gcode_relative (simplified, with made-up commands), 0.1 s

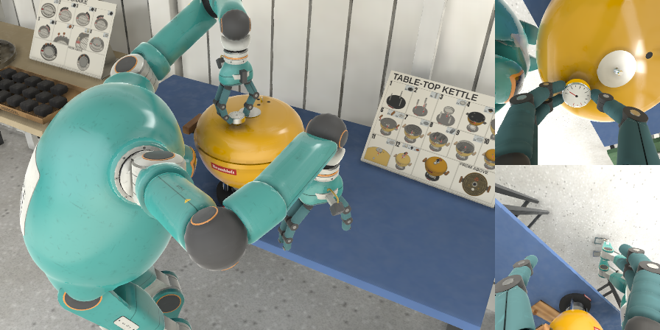R 370 -368 254, -1 0 -100, -100 -9 1, 122, tips 0 -70 146, 12 69 146, -12 69 147. L 316 59 306, -1 -3 -100, 96 27 -2, 36, tips 0 27 145, 12 -25 147, -12 -27 147. Base. Camera 21 -1119 987, 22 79 -57, 96 -27 -1

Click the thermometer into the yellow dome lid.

T1 G91 G1 X0.0 Y0.0 Z0.0 A0.0 B0.0 C0.0 S122.1
T2 G91 G1 X0.0 Y0.0 Z0.0 A0.0 B0.0 C0.0 S42.7
T2 M100 (thumb) 0.0 1.9 0.2
T2 M100 (index) 0.0 -1.8 0.2
T2 M100 (middle) 0.0 -1.8 0.1
